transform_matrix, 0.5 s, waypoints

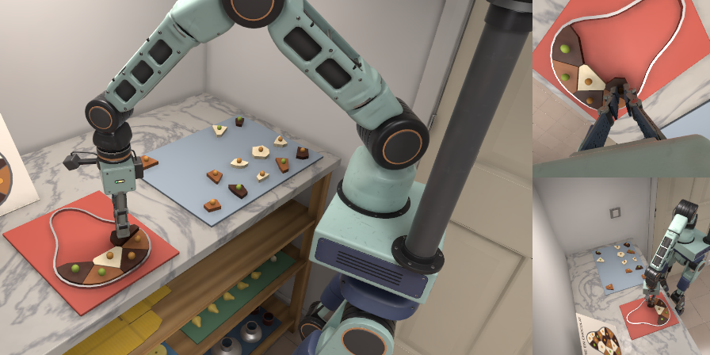R 511 204 47, 0 0 -100, 75 -67 0, 12. Base. Camera -31 780 719, 29 -77 -56, -90 -42 10
matrix: 0.665 0.747 0.004 0.511 0.747 -0.665 0.004 0.204 0.006 0.001 -1.000 0.047; gripper: 0.012
base: 0.000 0.000 0.000

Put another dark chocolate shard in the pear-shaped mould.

matrix: 0.665 0.747 0.005 0.509 0.747 -0.665 0.004 0.204 0.006 0.001 -1.000 0.041; gripper: 0.000
